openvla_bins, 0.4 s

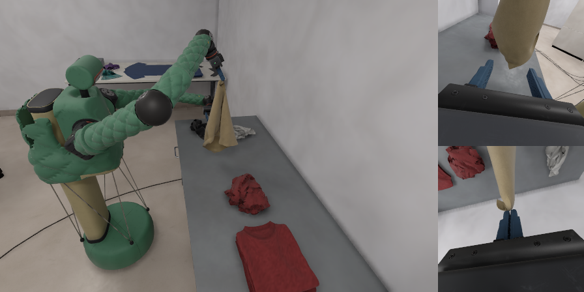R 18 -359 1159, 42 67 61, -22 -58 79, 2. L -44 -197 1604, 20 76 -62, -97 8 -21, 68. Base. Camera 1814, 5 -81 -58

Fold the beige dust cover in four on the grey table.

115 136 115 133 136 138 5 124 127 129 138 138 130 158 128 128 128
